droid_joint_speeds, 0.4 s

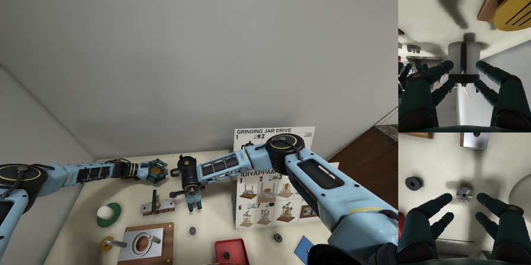R joints 71 14 -113 97 -114 66 -97, 345 -1 68, 0 0 -100, 99 15 0, 38, tips 19 -27 131, 19 27 132, -19 27 131, -19 -27 131. L joints 74 39 -133 66 19 46 -47, 493 143 89, 13 -86 -50, 99 15 0, 35, tips 18 25 131, 19 -25 131, -19 -25 131, -19 25 131. Torso joints 812. Base. Head -6 46. Camera 135 -7 734, 69 -7 -72, -10 -99 0

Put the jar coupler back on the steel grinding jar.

[-0.16, -0.09, -0.08, -0.25, -0.09, -0.14, -0.05, 0.66, 0.000, 0.000, 0.000, 0.000, 0.000, 0.000, 0.000, 0.000, 0.000, 0.000, 0.000, 0.000, 0.00, 0.00, 0.00, 0.00, 0.00, 0.00, 0.00, 0.69, 0.000, 0.000, 0.000, 0.000, 0.000, 0.000, 0.000, 0.000, 0.000, 0.000, 0.000, 0.000, 0.000, 0.000, 0.000, 0.000, 0.00, 0.00]
